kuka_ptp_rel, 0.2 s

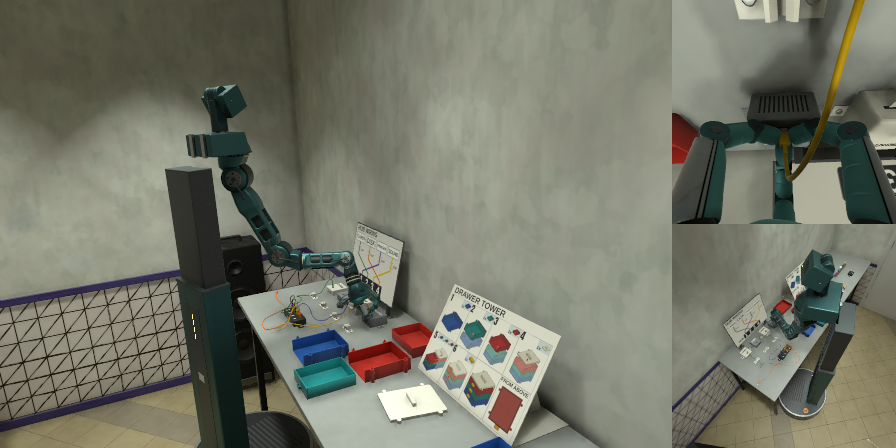R joints 46 18 72 -28 -73 -74, 407 -364 43, 44 -12 -89, 71 66 25, 3, tips 0 -12 135, 12 7 135, -4 2 131. Torso joints 781. Base. Camera -808 -1590 825, 64 74 -23, 75 -66 -6

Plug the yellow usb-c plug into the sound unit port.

PTP_REL {A1 -0.01, A2 0.26, A3 -0.22, A4 0.09, A5 -0.45, A6 0.03}
GRIP(0.0)
SET_thumb({thumb_x 0.0, thumb_y -5.3, thumb_z 3.9})
SET_index({index_x 8.2, index_y 4.1, index_z 7.2})
SET_middle({middle_x -3.3, middle_y 1.9, middle_z 3.3})
